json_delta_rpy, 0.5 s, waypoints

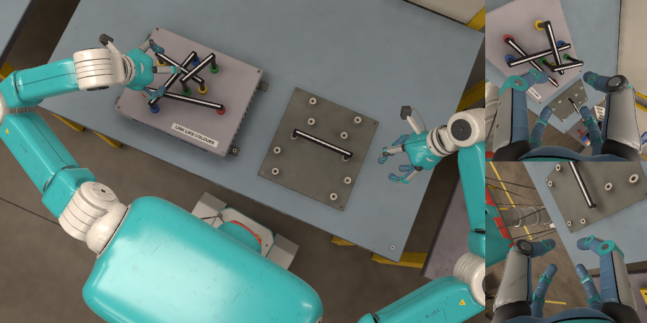R 457 -218 240, -39 29 -87, 26 -88 -41, 45, tips 0 -29 123, 29 0 123, 0 29 123, -28 0 123. L 375 335 273, 48 -23 -85, 81 48 33, 67, tips 0 40 123, 40 0 123, 0 -40 123, -40 0 123. Base. Camera 129 -12 1364, 14 8 -99, 50 -86 1

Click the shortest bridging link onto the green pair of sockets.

{"done": true}
